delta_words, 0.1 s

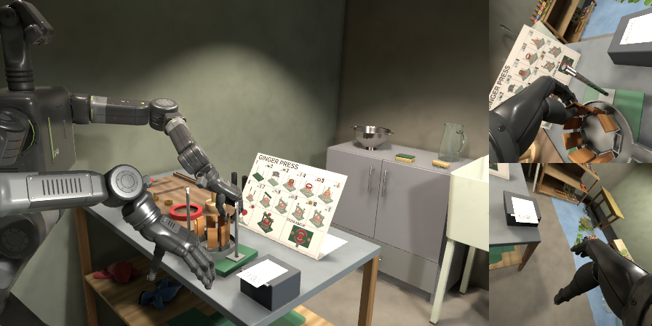R -125 444 703, 0 100 0, 100 0 -4, 96, tips 15 -12 123, 21 106 124, 4 106 125, -13 107 122, -28 104 102. L -44 507 1127, -3 99 13, -99 -1 -14, 3, tips 15 -38 124, 24 -55 125, 6 -56 125, -10 -43 56, -22 -42 51. Base. Camera 1434, 0 28 96, 100 -1 0

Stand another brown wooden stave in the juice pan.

R right 0 tipaway 0t500500500 L down 2 near 2 tipaway 0 close 3t502479492i497511495m500510495r500501500l500500500 B500500500
